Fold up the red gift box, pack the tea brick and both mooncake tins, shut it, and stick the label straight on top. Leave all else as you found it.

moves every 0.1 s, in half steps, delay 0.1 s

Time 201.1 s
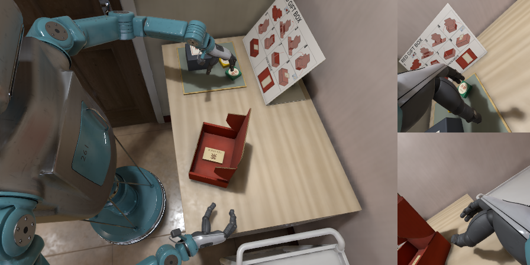C563 R523705278536525590593500463048t515515625i522578626m504579626e421677212 L528695424500600500403500474091t515506624i521401626m504400625e433651436

L531500607500482500500
L531504607502482499500
L530510605502482499500
L523528584502486501500
L515556550500490500500
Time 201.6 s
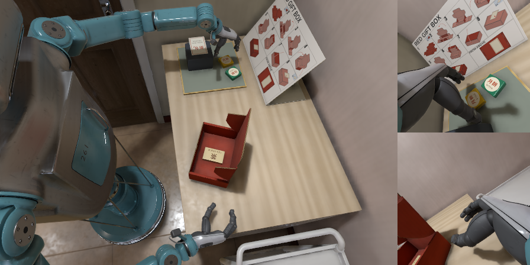C563 R523705278536525590593500463048t515515625i522578626m504579626e421677212 L536696451500600499409499459091t515506624i521401626m504400625e441647433

L506568521
L503562505502498499500
L502540501
L501520498
hold
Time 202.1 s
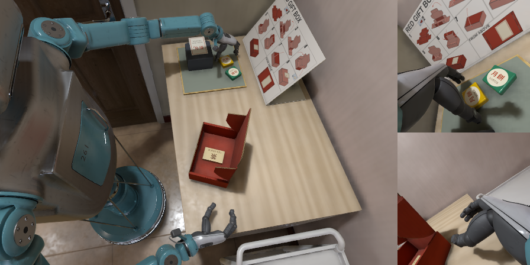C563 R523705278536525590593500463048t515515625i522578626m504579626e421677212 L537709456500600499410500456091t515506624i521401626m504400625e446650427

hold
hold
L499516502500504500500t500497500i500501500m500502500
L501532504500508500500t500495500i500507500m500505500
L501536502500508500500t500495500i500509500
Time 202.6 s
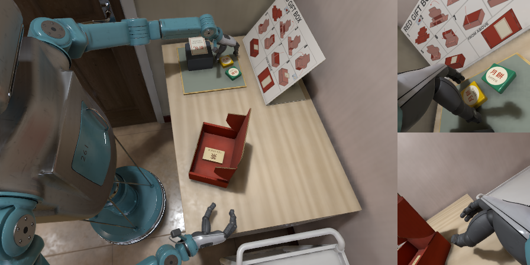C563 R523705278536525590593500463048t515515625i522578626m504579626e421677212 L537712456500600500409500458088t515505624i521402626m504401625e446650427

L501530502501508498500t500495500i500502499m500505500
L499518502t500495500i500502499m500505500
Lt500499500i500499500m500500499
Lt500493501i500505501m500502500
Lt500499500i500502500m500502500
